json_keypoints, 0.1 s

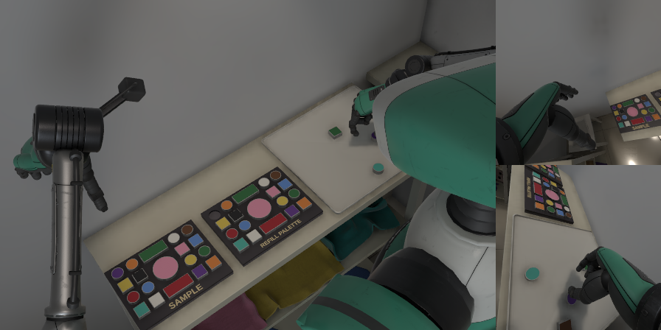R 419 -420 56, 0 0 -100, 78 63 0, 21, tips 15 22 125, 15 72 125, 6 43 74, -10 40 66, -21 39 59. L 499 261 470, 0 0 -100, -100 0 0, 96, tips 15 12 123, 21 -106 124, 4 -106 125, -13 -107 122, -28 -104 102. Base. Camera -58 442 1096, 47 -44 -77, -74 -67 -7
{"right": {"points": [418.1, -420.0, 176.1, 402.7, -433.3, 56.1, 434.6, -407.5, 56.1], "thumb": [14.8, 21.7, 124.6], "index": [15.4, 72.2, 125.2], "middle": [5.9, 43.4, 74.0], "ring": [-9.8, 39.9, 65.9], "little": [-21.5, 39.1, 59.2]}, "left": {"points": [498.4, 261.4, 589.6, 440.7, 261.5, 469.5, 556.7, 261.5, 469.8], "thumb": [15.1, 12.0, 123.1], "index": [21.1, -105.7, 124.2], "middle": [4.0, -106.2, 125.3], "ring": [-12.5, -106.9, 121.6], "little": [-28.1, -104.4, 102.2]}, "base": [0.0, 0.0, 0.000]}

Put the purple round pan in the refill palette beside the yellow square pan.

{"right": {"points": [412.3, -451.7, 170.7, 396.8, -465.0, 50.8, 428.4, -439.3, 50.7], "thumb": [14.9, 22.2, 123.8], "index": [15.3, 71.8, 125.2], "middle": [5.8, 43.8, 73.7], "ring": [-9.8, 39.8, 65.8], "little": [-21.2, 39.3, 58.5]}, "left": {"points": [498.4, 261.4, 589.3, 440.6, 261.6, 469.2, 556.6, 261.6, 469.4]}, "base": [0.1, 0.0, 0.000]}
